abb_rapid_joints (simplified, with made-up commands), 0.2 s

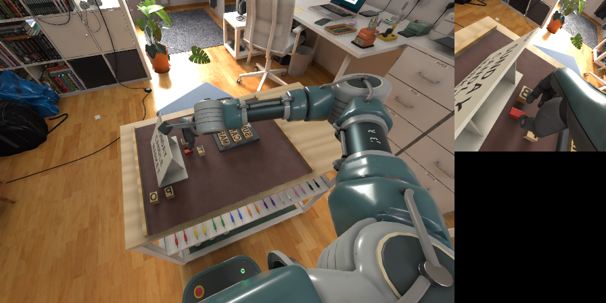R joints 82 46 -96 117 45 -61 83, 528 -43 65, -1 20 -98, 100 7 1, 11, tips 15 28 125, 15 66 126, 7 44 75, -10 40 66, -22 39 59. Torso joints 577. Base. Camera 121 -30 549, 54 -21 -81, -36 -93 0
MoveAbsJ [82.2,46.1,-96.1,117.0,44.6,-61.4,83.0], v10, fine, tool0;
g_MoveTo 11.4;
Set_thumb [14.8,28.2,124.7];
Set_index [15.3,65.6,125.5];
Set_middle [6.6,43.6,74.5];
Set_ring [-9.6,40.4,65.5];
Set_little [-21.5,39.2,59.3];
Set_torso [577.4];
Set_base [0.0,0.0,0.0];

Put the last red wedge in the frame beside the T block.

MoveAbsJ [81.9,46.5,-96.1,116.8,45.8,-58.4,80.0], v40, fine, tool0;
g_MoveTo 11.6;
Set_thumb [14.7,27.9,124.8];
Set_index [15.1,65.4,125.5];
Set_middle [6.6,43.7,74.7];
Set_ring [-9.6,40.5,65.1];
Set_little [-20.8,39.2,59.5];
Set_base [-0.1,0.1,0.0];
